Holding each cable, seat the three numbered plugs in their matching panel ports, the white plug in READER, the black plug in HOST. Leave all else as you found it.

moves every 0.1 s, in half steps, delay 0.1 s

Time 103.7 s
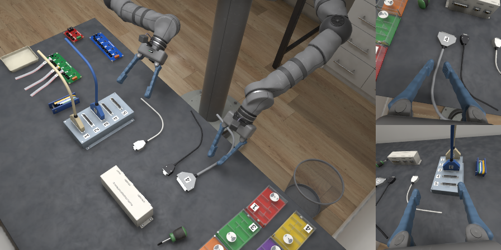C555 R468745459456553428414500552105e441727567 L542758397457579457429500570026e631678476

L495538495
L498536498
L500532500
L500524502
hold
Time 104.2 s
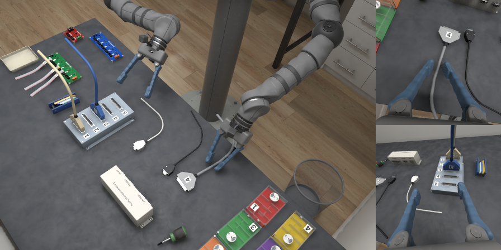C555 R468745459456553428414500552105e441727567 L541765396457579456429500570026e627684477

L500506500500500500490
R500500500 L500506500500500500490
L500506500500500500490
hold
L500506500500500500482
hold
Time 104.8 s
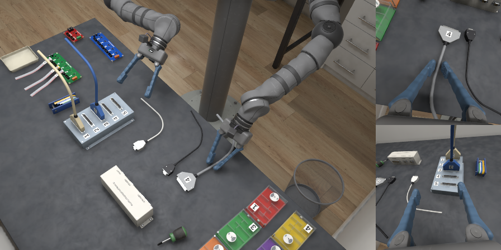C555 R468745459456553428414500552105e441727567 L541766396457579456429500570016e627684477

hold
hold
hold
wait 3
L498486500e501484496
L498468498
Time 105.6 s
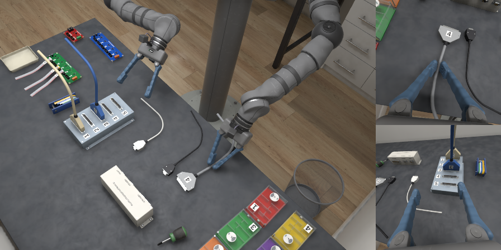C555 R468745459456553428414500552105e441727567 L541766396457579456429500570007e627684477

L498438498502496502500
L500418500506490503500
L502408500509482507500
L502408500513476510500
L502412500516470513500e509440495
